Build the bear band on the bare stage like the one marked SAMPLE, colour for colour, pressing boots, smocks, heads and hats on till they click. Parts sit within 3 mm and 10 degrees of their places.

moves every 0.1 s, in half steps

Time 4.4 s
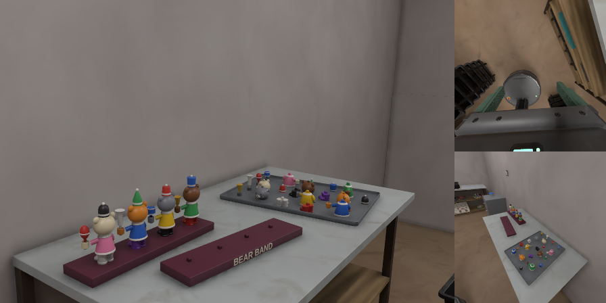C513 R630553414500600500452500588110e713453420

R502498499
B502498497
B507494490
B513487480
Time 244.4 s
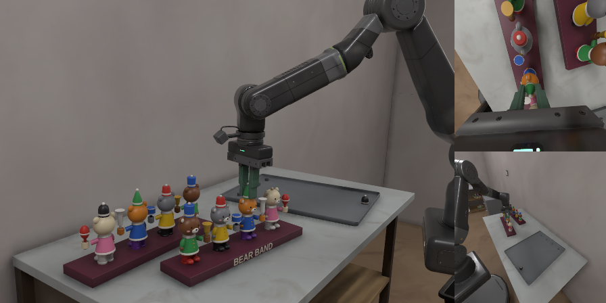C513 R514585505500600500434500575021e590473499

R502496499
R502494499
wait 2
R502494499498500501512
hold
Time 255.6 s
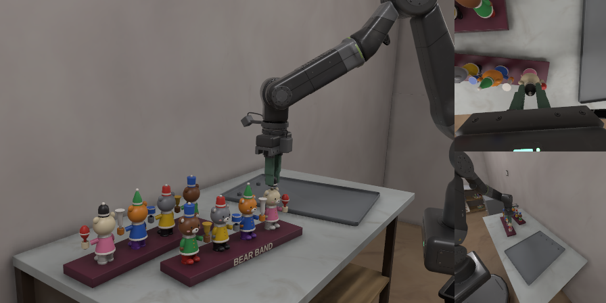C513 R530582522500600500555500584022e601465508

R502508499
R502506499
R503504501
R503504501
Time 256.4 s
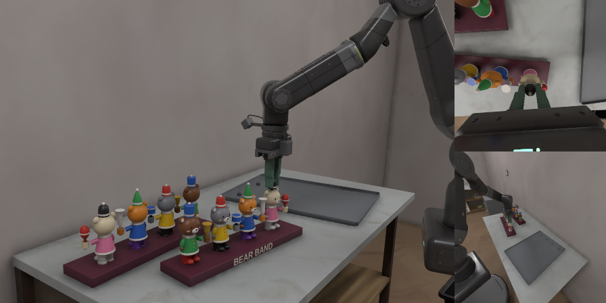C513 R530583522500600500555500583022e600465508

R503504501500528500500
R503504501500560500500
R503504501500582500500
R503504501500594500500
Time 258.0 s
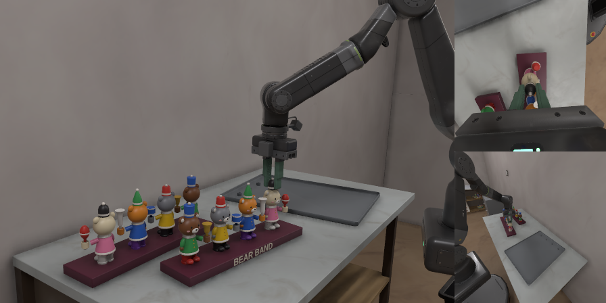C513 R530584522500600500576500435022e600466508

R503508501500488500500
R503510501
R503514501
R503518501
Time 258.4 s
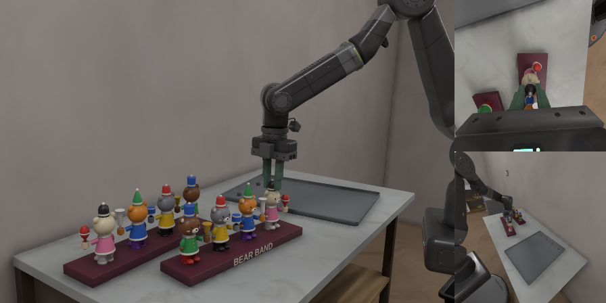C513 R530585522500600500578500438022e599466508

R504518500500500500500
hold
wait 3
R503508501
R503498501
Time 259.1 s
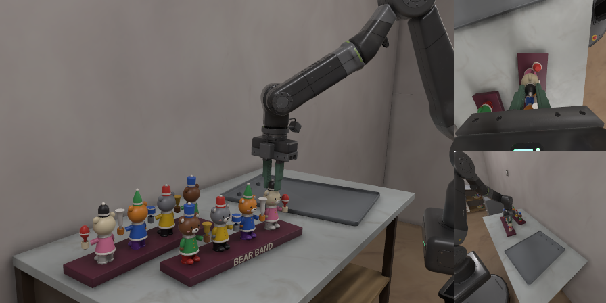C513 R530585522500600500578500438022e599466508

R503496501
R504494500
hold
hold
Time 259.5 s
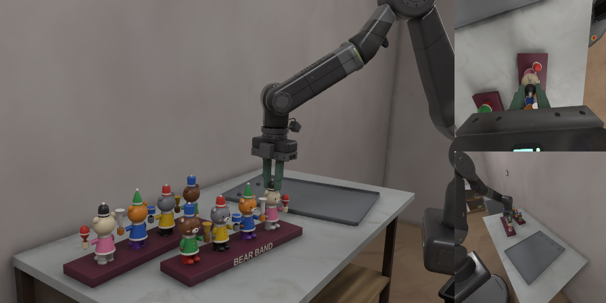C513 R530585522500600500578500438022e600466508

R503494501500500500511
hold
hold
hold
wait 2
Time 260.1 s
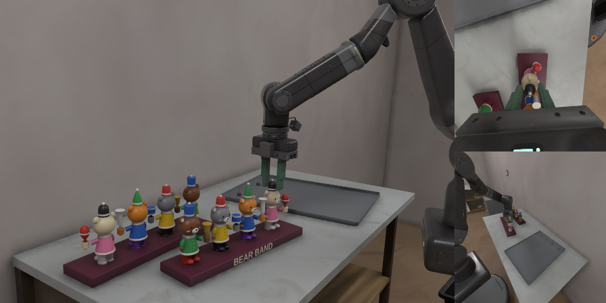C513 R531584522500600500578500438033e600466508

R502500499
hold
hold
hold
R503482501
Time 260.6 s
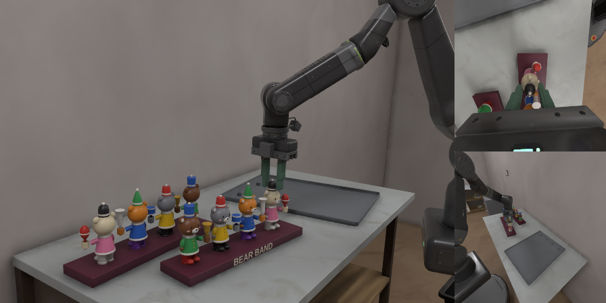C513 R530584522500600500578500438033e600466508

R504462503
R515444513
R527436525500500500537
R545440538
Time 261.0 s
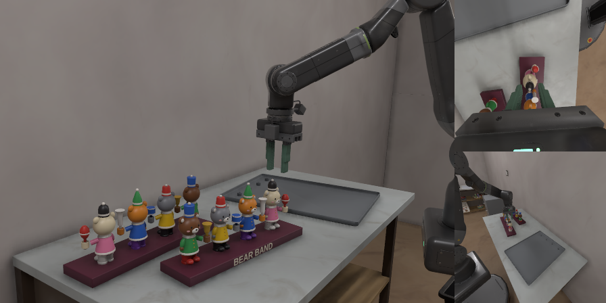C513 R534572525500600500578500438036e608461509

R555448551
R560450556
R562450555
R562450555
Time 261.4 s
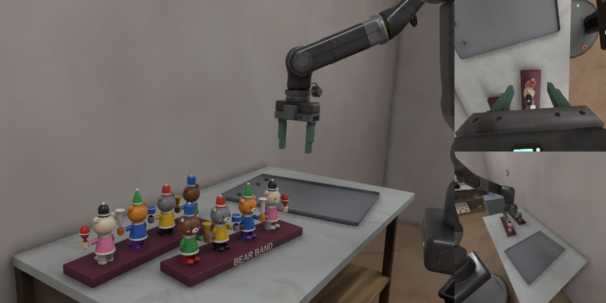C513 R548561538500600500578500438070e622455513

R560452556
R555456551
R549462543
R534472530
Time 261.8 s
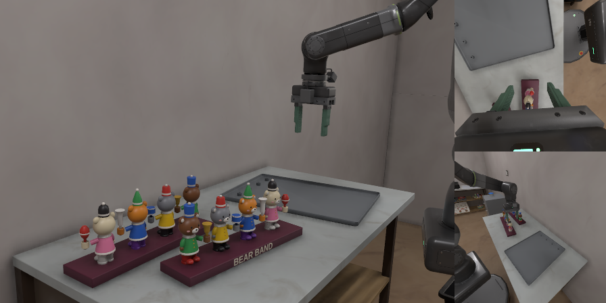C513 R559552548500600500578500438070e634452515

R522482518
R511492508
hold
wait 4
R500500500
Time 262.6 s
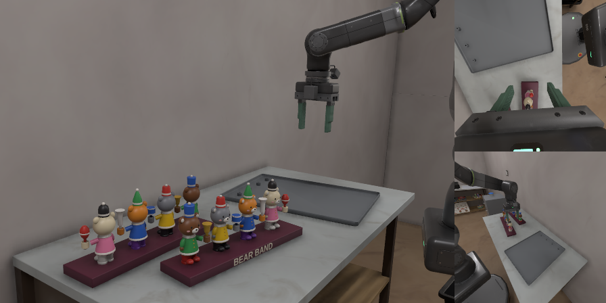C513 R561550550500600500578500438070e636451515

hold
hold
hold
hold
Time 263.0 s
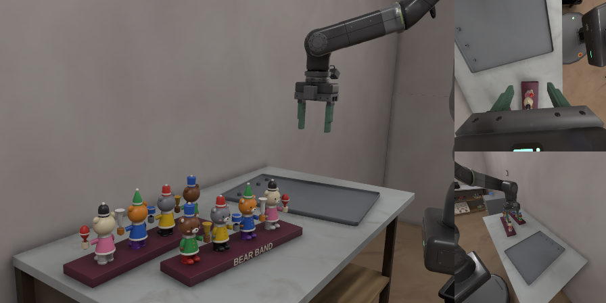C513 R561550550500600500578500438070e636451515

hold
hold
hold
hold
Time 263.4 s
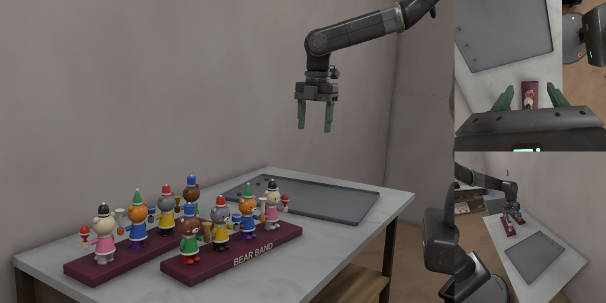C513 R561550550500600500578500438070e636451515

done
